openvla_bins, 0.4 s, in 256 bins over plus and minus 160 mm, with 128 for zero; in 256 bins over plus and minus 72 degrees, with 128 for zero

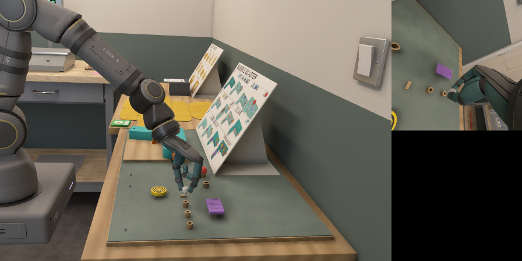R -21 124 812, -9 99 14, 93 13 -35, 2, tips 13 29 104, 13 49 105, 5 37 56. Base. Camera 442, 5 -95 -30

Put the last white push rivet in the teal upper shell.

99 103 197 128 125 127 0 128 128 128 128 128 128 128 128 127 128 128 128
